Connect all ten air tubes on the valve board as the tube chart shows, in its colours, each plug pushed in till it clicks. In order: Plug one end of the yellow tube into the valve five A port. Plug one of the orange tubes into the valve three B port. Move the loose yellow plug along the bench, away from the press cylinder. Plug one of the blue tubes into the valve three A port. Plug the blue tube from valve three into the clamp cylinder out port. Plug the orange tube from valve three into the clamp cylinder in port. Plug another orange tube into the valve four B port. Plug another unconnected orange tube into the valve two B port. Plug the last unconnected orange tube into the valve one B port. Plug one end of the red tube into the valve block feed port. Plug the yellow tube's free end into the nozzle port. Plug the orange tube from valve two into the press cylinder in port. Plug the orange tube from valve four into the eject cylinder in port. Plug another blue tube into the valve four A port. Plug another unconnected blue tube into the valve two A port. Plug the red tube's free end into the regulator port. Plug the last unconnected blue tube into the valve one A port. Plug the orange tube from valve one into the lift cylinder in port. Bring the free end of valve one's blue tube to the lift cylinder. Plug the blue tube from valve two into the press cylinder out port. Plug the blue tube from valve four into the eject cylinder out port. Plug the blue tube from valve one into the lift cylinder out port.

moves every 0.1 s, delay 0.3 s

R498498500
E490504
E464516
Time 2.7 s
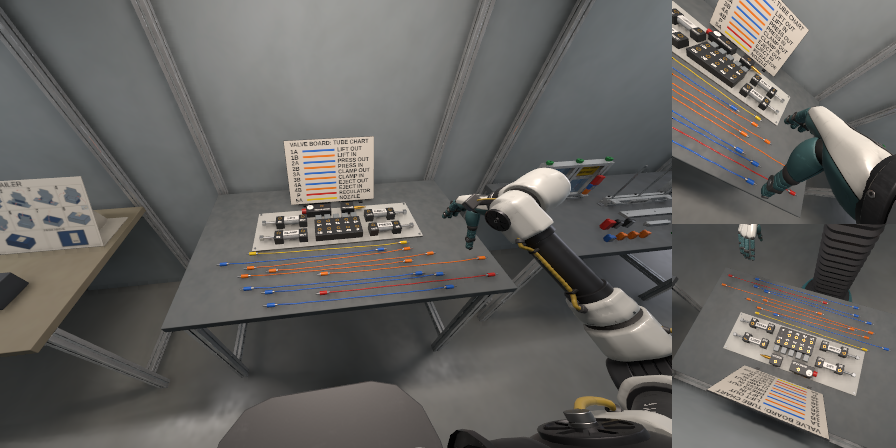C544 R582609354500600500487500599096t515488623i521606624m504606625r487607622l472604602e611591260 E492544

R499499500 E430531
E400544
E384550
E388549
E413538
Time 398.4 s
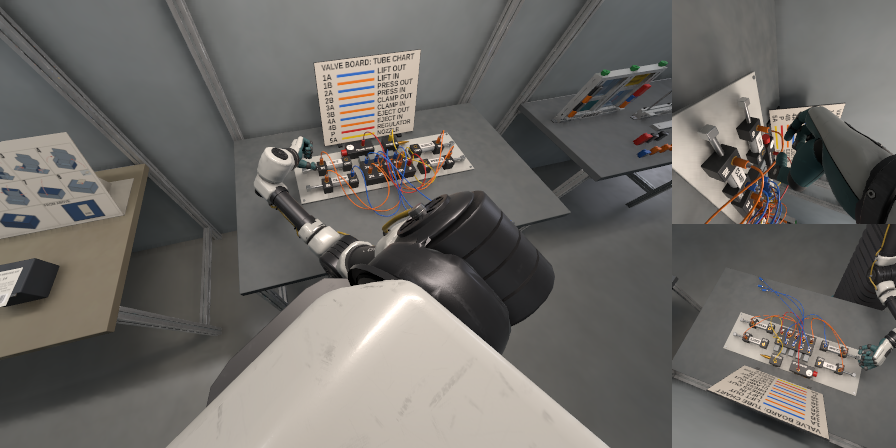C560 R481639390570564531459500591010t517529607i518565607m506543574r490540566l478539559e504622292 E455560

B499496497
B497490492
B495483485
B494476480
B492469475
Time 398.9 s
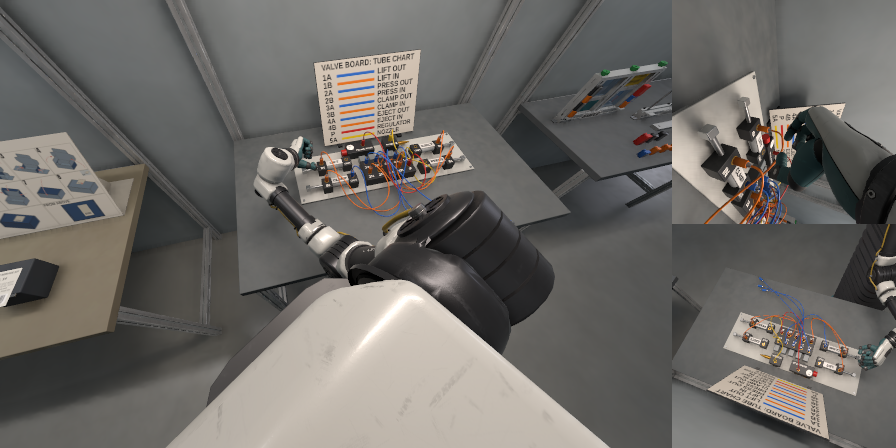C560 R481639390570564531459500591010t517529607i518565607m506543574r490540566l478539559e506622293 E455560

B490464470
B488459466
B487456463
B486453462
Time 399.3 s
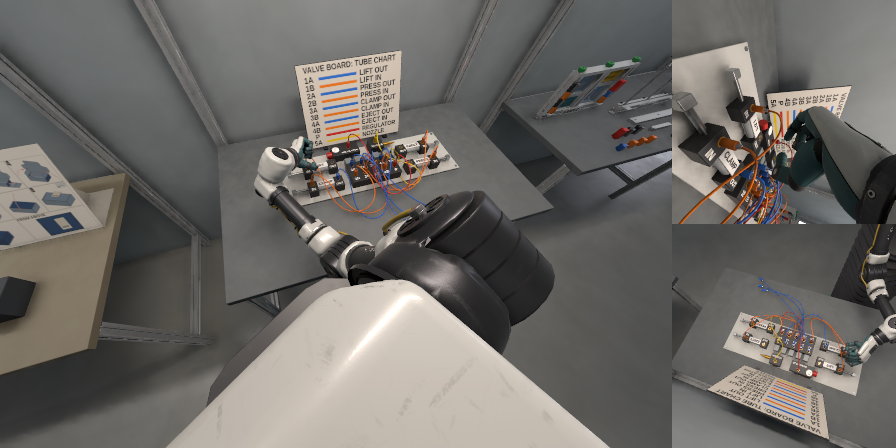C560 R481639390570564531459500591010t517529607i518565607m506543574r490540566l478539559e508622293 E455560

B486452460
B486451459
B487453461
B487454462
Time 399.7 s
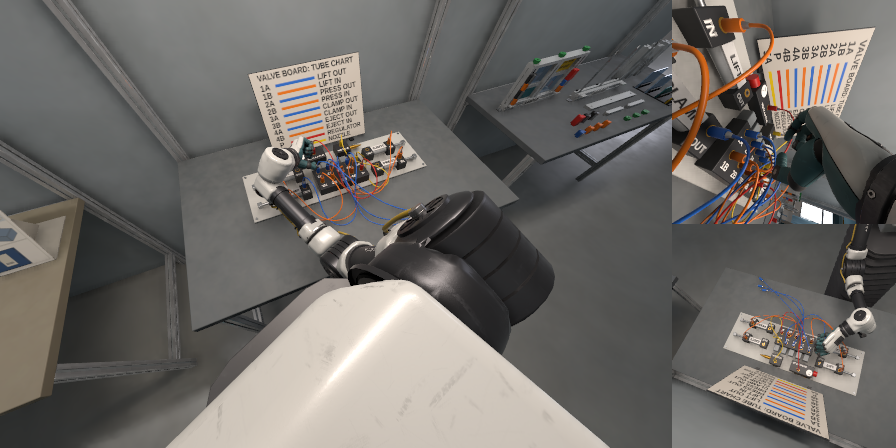C560 R481639390570564531459500591010t517529607i518565607m506543574r490540566l478539559e508622293 E455560

B488458466
B489462469
B491468473
B493474478
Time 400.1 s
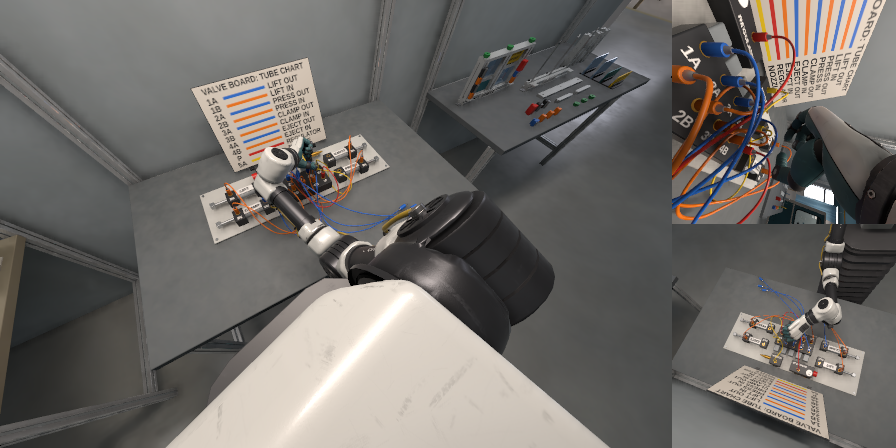C560 R481639390570564531459500591010t517529607i518565607m506543574r490540566l478539559e507622292 E455560

B495481484
B497488490
hold
hold
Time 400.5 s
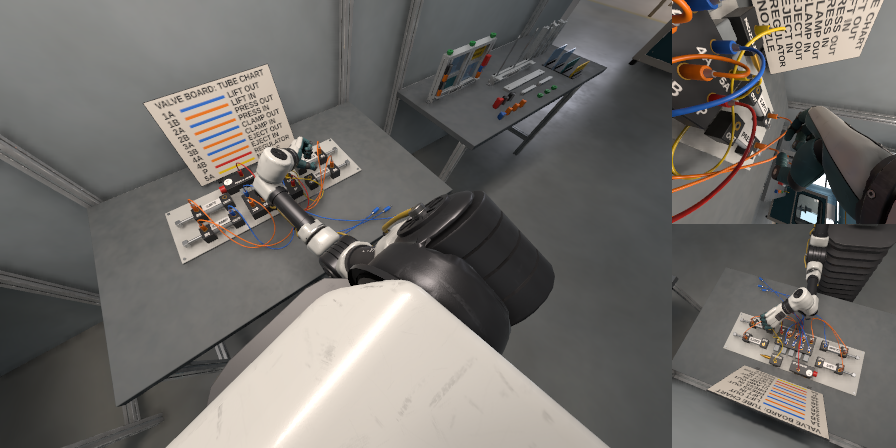C560 R480639389570565531459500591010t517529607i518565607m506543574r490540566l478539559e504622291 E455560

hold
hold
hold
R503498499
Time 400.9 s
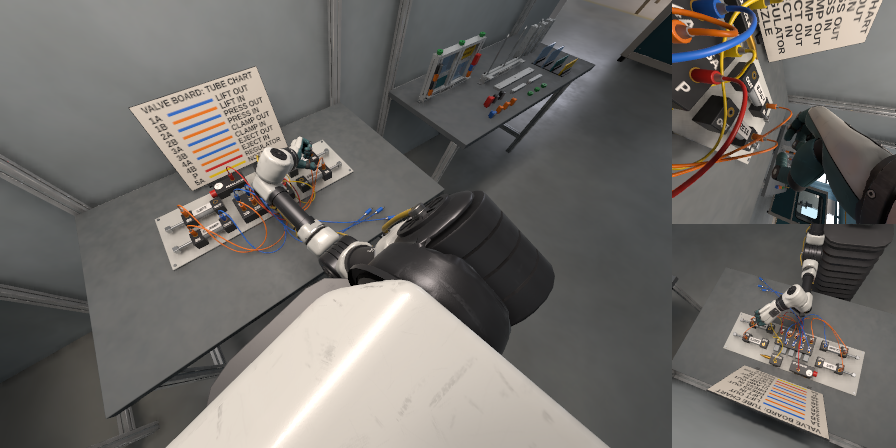C560 R480639390570564531459500591010t517529607i518565607m506543574r490540566l478539559e504622291 E455560

R509493494
R519488488500501501500
R532488481500502502500
R543491476499504502500
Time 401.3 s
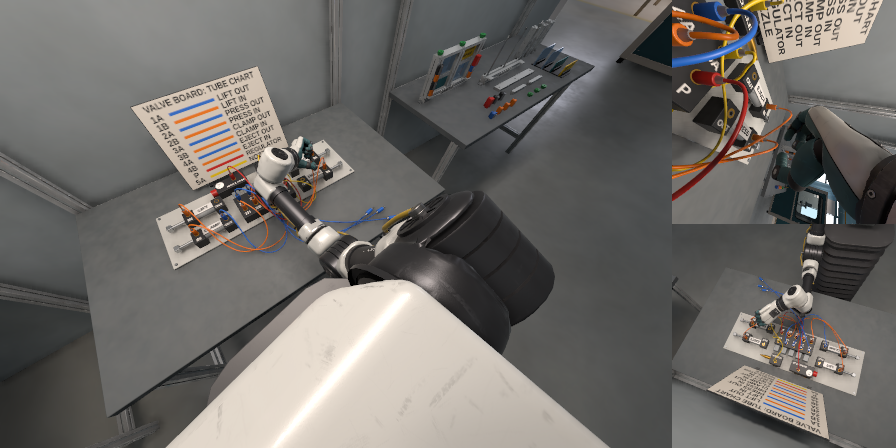C560 R481639390570564531459500591010t517529607i518565607m506543574r490540566l478539559e505622291 E455560

R550496472499505503500
R553499471499506504500
R554502470499507504500
R555504470498507504500
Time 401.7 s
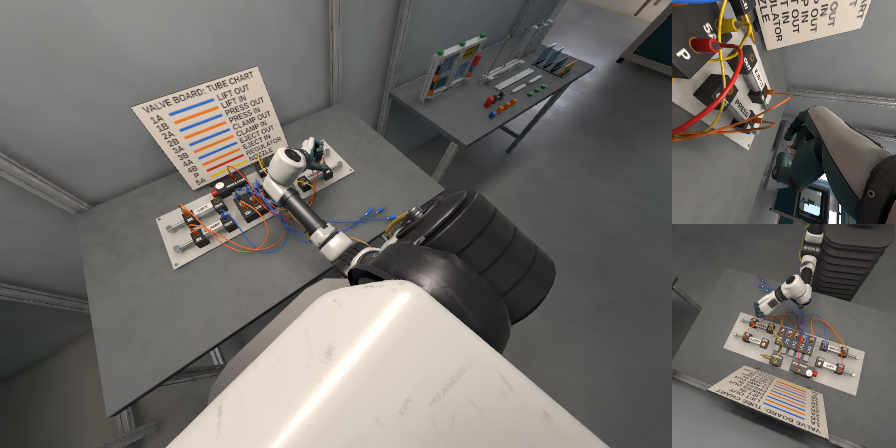C560 R494636383569566529462500593010t517529607i518565607m506543574r490540566l478539559e519626286 E455560

R554507470498507504500
R553511470498508504500
R551516471498508504500
R549521473498508505500
